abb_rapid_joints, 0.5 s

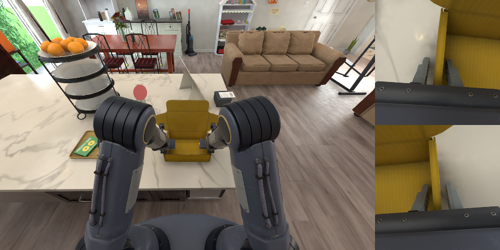R joints -43 48 -38 114 11 0 6, 520 -118 28, 51 0 -86, -1 -100 0, 30. L joints -43 48 -38 114 31 0 -15, 518 117 28, 51 0 -86, 1 -100 1, 30. Torso joints 582. Base. Head 0 46. Camera 54 0 682, 70 0 -72, 0 -100 0
T_ROB_R: MoveAbsJ [-43.2,48.2,-38.5,114.0,11.1,0.2,5.6], vmax, fine, tool0;
T_ROB_R: g_MoveTo 30.3;
T_ROB_L: MoveAbsJ [-43.1,48.0,-38.2,114.4,30.9,0.1,-14.5], vmax, fine, tool0;
T_ROB_L: g_MoveTo 29.6;
Set_torso [582.0];
Set_base [0.0,0.0,0.0];
Set_head [-0.1,45.8];

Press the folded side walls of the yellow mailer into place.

T_ROB_R: MoveAbsJ [-40.5,50.6,-36.1,114.3,11.1,-3.9,5.7], vmax, fine, tool0;
T_ROB_L: MoveAbsJ [-40.1,50.4,-34.8,114.5,31.4,-4.8,-14.4], vmax, fine, tool0;
Set_torso [580.9];
Set_base [0.0,0.1,0.0];
